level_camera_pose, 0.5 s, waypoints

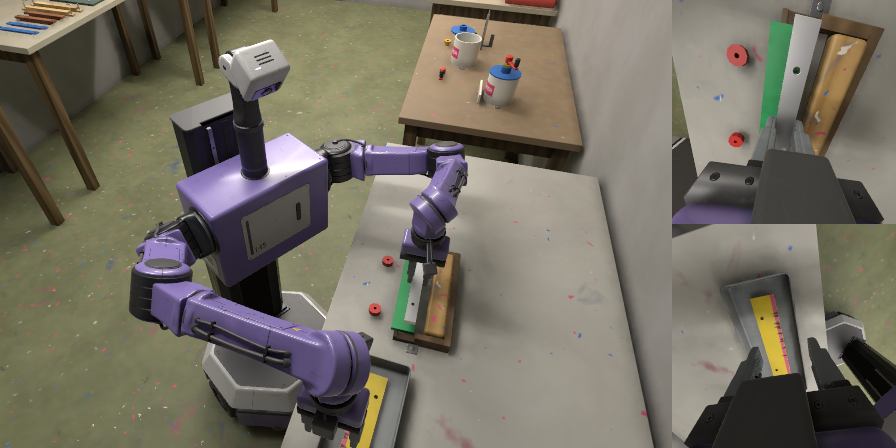R 4 736 285, 0 100 0, -95 0 33, 64. L 195 803 648, 0 100 0, 96 0 -26, 23. Base. Camera 871, 1 70 71, 100 -1 0
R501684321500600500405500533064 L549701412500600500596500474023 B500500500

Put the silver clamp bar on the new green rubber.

L549703412500600500596500473001
